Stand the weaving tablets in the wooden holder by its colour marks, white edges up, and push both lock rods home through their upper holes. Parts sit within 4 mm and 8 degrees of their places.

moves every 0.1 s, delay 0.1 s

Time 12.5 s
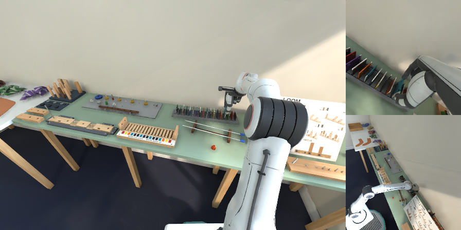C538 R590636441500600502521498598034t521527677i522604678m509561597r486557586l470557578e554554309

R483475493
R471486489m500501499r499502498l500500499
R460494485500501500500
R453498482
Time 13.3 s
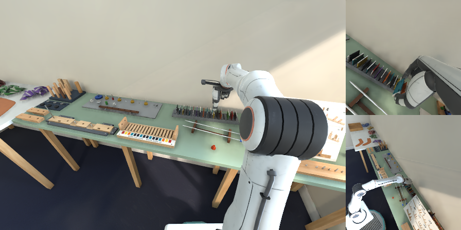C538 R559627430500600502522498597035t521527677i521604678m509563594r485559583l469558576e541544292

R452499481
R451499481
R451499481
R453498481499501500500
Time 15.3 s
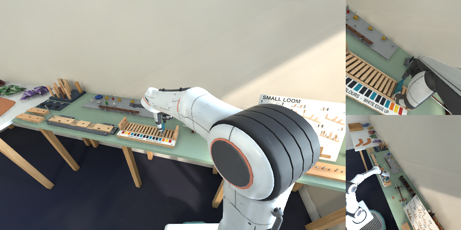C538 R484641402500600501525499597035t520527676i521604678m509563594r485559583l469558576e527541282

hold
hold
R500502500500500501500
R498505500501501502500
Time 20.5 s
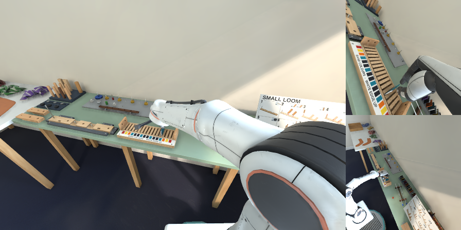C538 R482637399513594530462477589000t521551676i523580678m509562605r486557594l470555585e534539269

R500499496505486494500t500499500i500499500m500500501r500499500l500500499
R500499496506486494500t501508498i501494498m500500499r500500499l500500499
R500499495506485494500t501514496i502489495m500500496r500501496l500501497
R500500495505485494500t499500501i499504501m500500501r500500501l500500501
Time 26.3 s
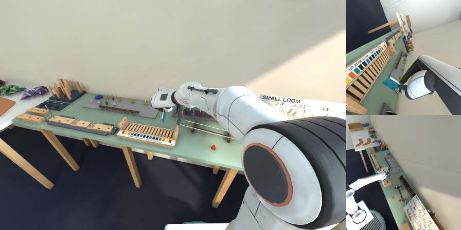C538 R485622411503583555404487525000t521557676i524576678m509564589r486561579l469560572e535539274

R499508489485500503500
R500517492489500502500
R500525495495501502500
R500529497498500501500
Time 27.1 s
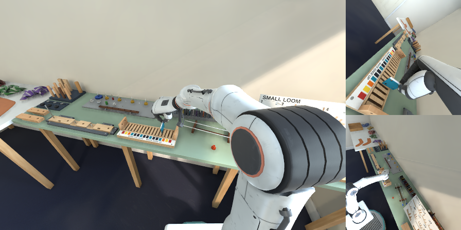C538 R484638406499593538405488528000t522557676i524576678m509564589r486561579l469560572e534541282

hold
hold
R500504499500501500500
R500509499500502500500
R500510498
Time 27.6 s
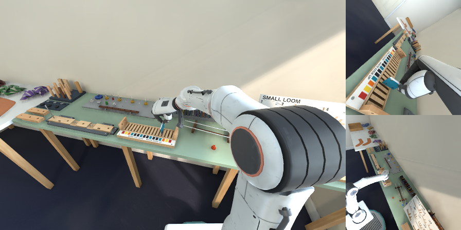C538 R484639406500593538405488529000t522557676i524576679m509564589r486561579l469560572e534541282

R500507498
R500507497
R500507496
R501508498
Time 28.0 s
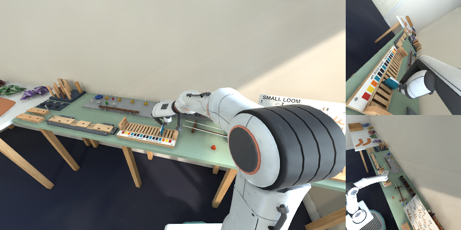C538 R484643405500593538405488529000t522557676i524576679m509564589r486561579l469560572e534541283

R502508503
R503508506
R502507506
R501504504
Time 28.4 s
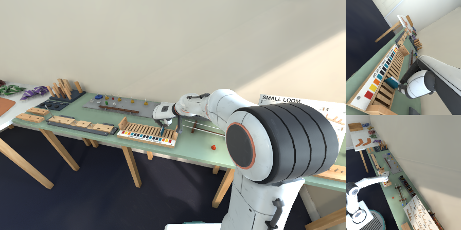C538 R485646406500593538405488529000t522557676i524576679m509564589r486561579l469560572e533542286

hold
hold
Rt502507498i501493498
Rt500502499i500498499
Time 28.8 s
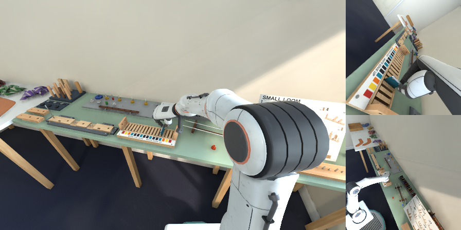C538 R485647407500593538405488529000t522557676i524576679m509564589r486561579l469560572e533542287

Rt500499500i500501500
Rt500499500i500501500
Rt500498500i500502500
R501499499t501498500i500502500
Rt500496500i499504500
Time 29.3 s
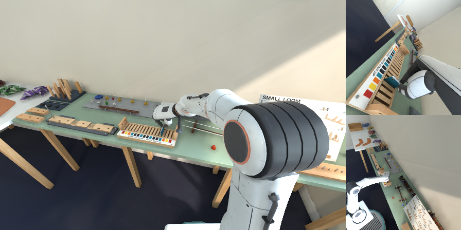C538 R485647407500593538405488529000t521555677i524578679m509564589r486561579l469560572e533542287

Rt500497500m500499502r500499502l500499502
Rm500500503l500500504
Rm500498510r500497509l500498505
Rm500499507r500498506l501497508
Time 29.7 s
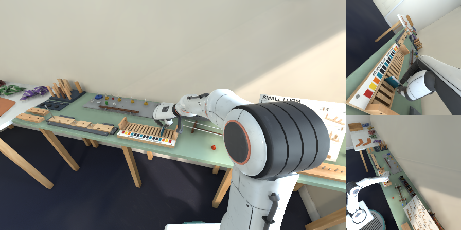C538 R485647407500593538405488529000t522551677i523582679m509563591r486560581l468559575e533542287

Rm499499510r500496506l501498505
Rm499500507r500498505l501500504
Rm500500506l501500502
R501497499m500500503r500500503l501500502
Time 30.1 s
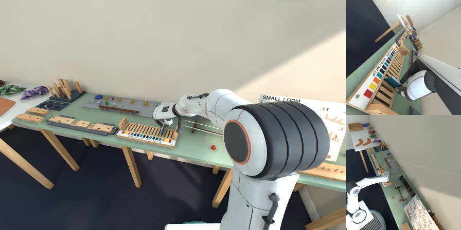C538 R485647407500593538405488529000t522552676i523582679m509562603r486556590l469557582e533542287

R501488499r500501502
R501478500m500500501r500501502l500499502
R506474503501500500500r500501502
R513478508502500500500
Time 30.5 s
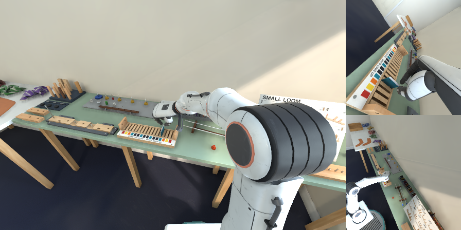C538 R485641408500592538405488529000t522552676i523582679m509562605r486557593l469556584e534541284

R524487516504499499500
R535495524506499499500l501500500
R541500528507498499500
R543500530508498498500
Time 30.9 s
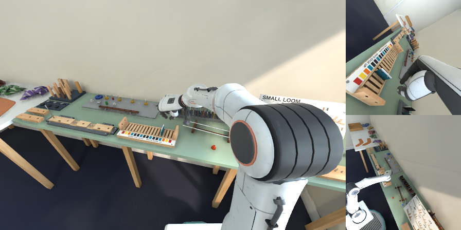C538 R497636416500590545405487527000t522552676i523582679m509562605r486557594l470556585e536542288

R544500530508499498500
R544500530508499498500
R544500531508499498500
R543501530508499498500
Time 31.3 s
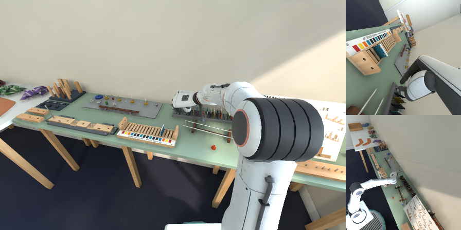C538 R516636430501584555404486523000t522552676i523582679m509562605r486557594l470556585e541546297

R540502528508499498500
R537504525507499498500
R525510517505500498500
R513514508503500499500
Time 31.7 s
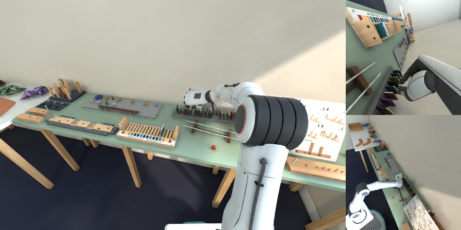C538 R533638443502578563403486519000t522552676i523582679m509562605r486557594l470556585e546551306

R504509502
hold
hold
hold
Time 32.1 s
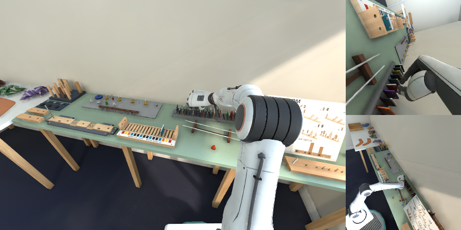C538 R535642444502577564403486519000t522551676i523582679m509562605r486557594l470556585e547552307

hold
R500502499
R499505498
R499508498
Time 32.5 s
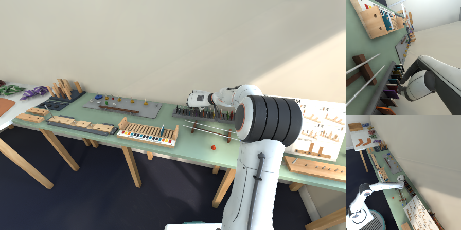C538 R534643444502577564403487519000t522551676i523582679m509562605r486557594l470556585e547552308

R500510499
R500510499
R500508499
R500505499
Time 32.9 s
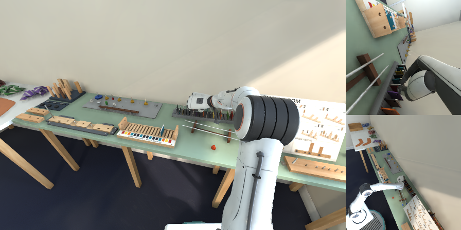C538 R534647444502576564403487519000t521554676i523580678m509562605r486557594l470556585e547553309

hold
Rt501496501i499503500
Ri499504500
Rt501498501i500499500
Rt501502501i500499501
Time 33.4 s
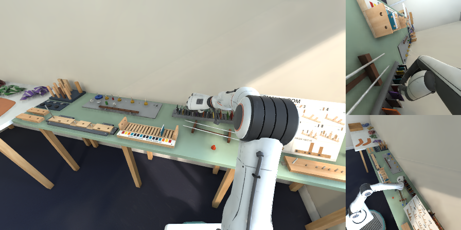C538 R534647444502576564403487519000t521554676i523579677m509562605r486557594l470556585e547553309

hold
Rt500500501i500497501
Rt500501499i500498499m500500499
Rt501505498i501494497m500500496r500501497l500500497
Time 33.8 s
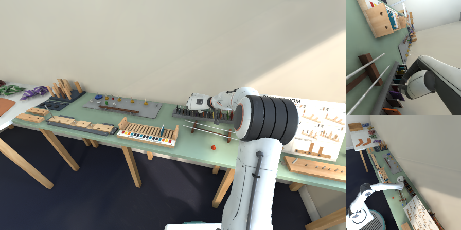C538 R534647444502577564403487519000t521556677i523578679m509562605r486557594l470556585e547553309

R501498500t501509497i501492496m500499495r500500496l501500496
R502493506t501508497m500500495r500500496
R503488512m500500495r500500496l501501496
R503486516m500500496r500500496
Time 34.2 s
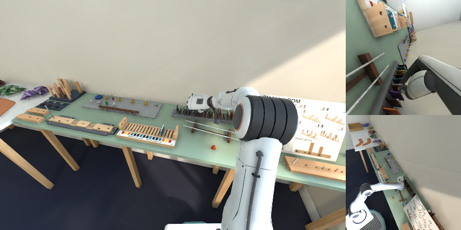C538 R535646446502576564403487519000t521557676i523576677m509562600r486557590l470556581e548554310

R504487519i501492497m500500496r500500496l501501497
R504490521m500500496r499501496l500501497
R505493521
R505496522m500500496r500501496l500501497
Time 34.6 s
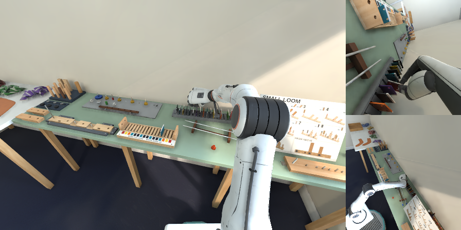C538 R536641455502577564403487519000t521557675i523576677m509562595r486558585l470558576e549559316

R505498522i501493498m500500496r500501496l500501497
R504499521
R503494518m500501497r499502498l500501498
R502483509
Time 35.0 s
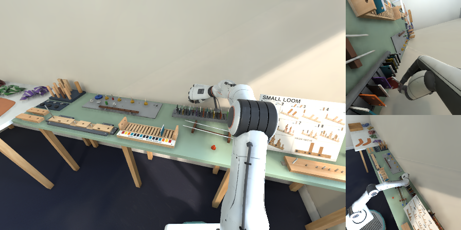C538 R538641464502577564403487519000t521557675i523576678m509562591r486558581l469559573e550565323

R500471500
R497463493m500501499r500502499
R493463491
R484472489499500501500
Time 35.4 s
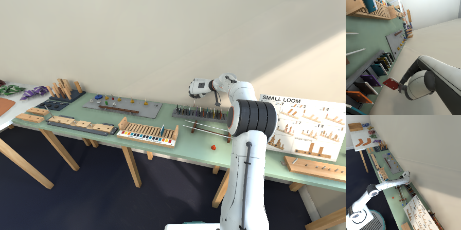C538 R538629464502577564403487519000t521557675i523576678m509564589r486560580l469559572e549562320

R473485486497500501500
R462494483497501500500
R454496482497501500500
R451498480496500501500
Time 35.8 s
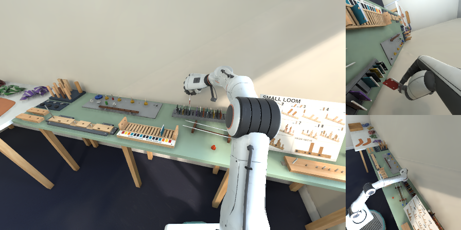C538 R525623458502579561403487520000t521557675i523576678m509564589r486561579l469559572e543556313

R451499480496500501500
R451499480496500501500
R451498480496500501500
R451498480496501501500
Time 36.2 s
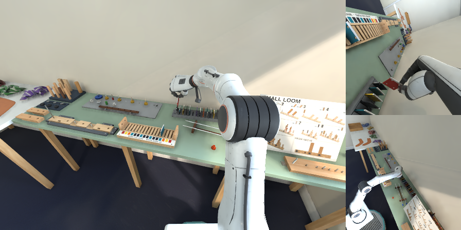C538 R503623450502583556403487522000t521557675i523576678m509564589r486561579l469559572e536552308

R452499480496501501500
R452498480496500502500
R452499480496500502500
R452498481497500501500
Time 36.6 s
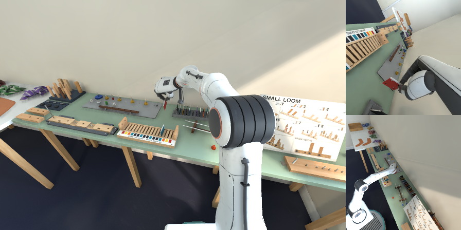C538 R481623441501586551404487524000t521557675i523576678m509564589r486561579l469559572e530550304

R452498480497500501500
R452498480496500501500
R452499481496500502500
R452499481496500502500
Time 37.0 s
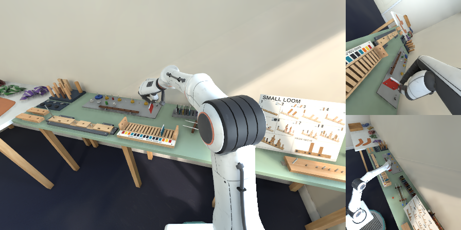C538 R460623433501589546404488526000t521557675i523576678m509564589r486561579l469559572e523550302

R452498480497500501500
R453497481497500501500
R454499481496500502500
R461503484497500502500
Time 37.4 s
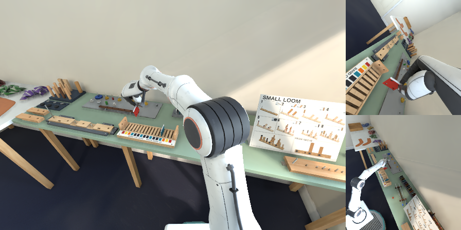C538 R438623425500591541404488527000t521557675i523576678m509564589r486561579l469559572e516551302

R470509487498500501500
R482519492
R493528496500500501500
R500528498
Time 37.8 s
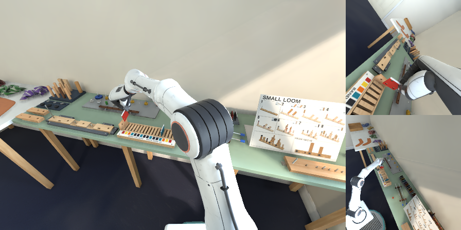C538 R427630420500593538405489528000t521557675i523576678m509564589r486561579l469559572e512553304

R501522499
R501512499
hold
hold
